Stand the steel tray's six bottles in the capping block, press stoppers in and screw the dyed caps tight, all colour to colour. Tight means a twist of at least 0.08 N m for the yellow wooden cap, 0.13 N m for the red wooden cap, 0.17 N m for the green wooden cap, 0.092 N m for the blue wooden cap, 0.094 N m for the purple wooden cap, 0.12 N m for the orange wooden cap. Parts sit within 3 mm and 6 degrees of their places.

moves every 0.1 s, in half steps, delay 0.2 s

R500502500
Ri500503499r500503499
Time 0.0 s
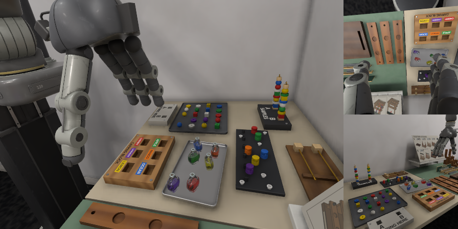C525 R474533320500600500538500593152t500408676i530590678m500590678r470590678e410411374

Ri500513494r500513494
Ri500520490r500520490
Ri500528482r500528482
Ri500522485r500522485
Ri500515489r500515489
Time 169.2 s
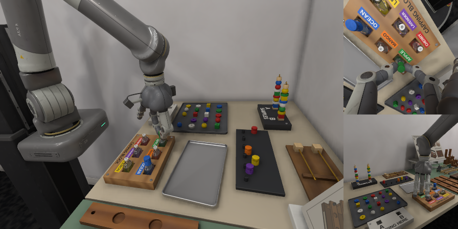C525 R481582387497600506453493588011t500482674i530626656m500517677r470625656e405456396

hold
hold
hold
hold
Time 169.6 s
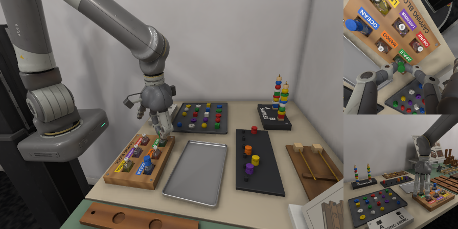C525 R481582387497600506453493588011t500482674i530626656m500517677r470626656e405456396

hold
R500502500500514500500
R500502500500534500500
R500504500500560500500
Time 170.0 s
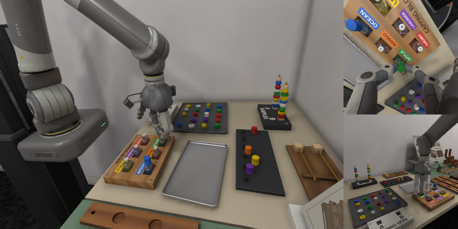C525 R481582387497600507454493588011t500482674i530626656m500517677r470626656e405456396

R500504500500582500500
R500502500500592500500
R497502500500594500500
R497504500500594500500
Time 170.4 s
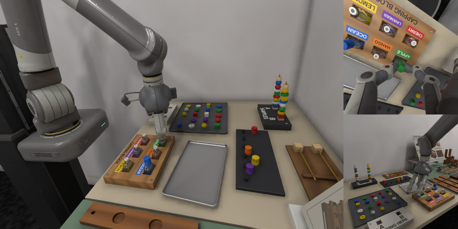C525 R482582387500600507503493600011t500482674i530626655m500517677r470626656e403455397

R498504501500592500500
R500502500500590500500
R498502501500586500500
R498504501500586500500
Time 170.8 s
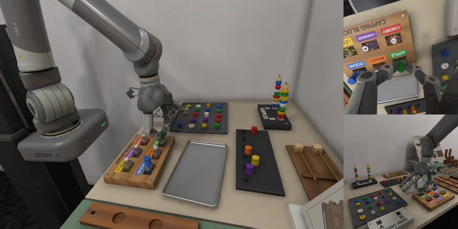C525 R481582387505600505567493574011t500482674i530626655m500517677r470626656e400455399

R500504503500586500500
R501504502500584500500
R500502500500582500500
R500504500500582500500
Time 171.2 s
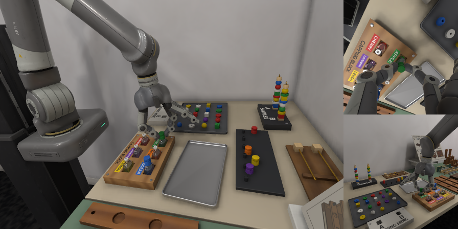C525 R481583388507600501598493517011t500482674i530626655m500517677r470626656e399455401

R501504502500584500500
R501504502500584500500
R501504502500582500500
R501504502500584500500
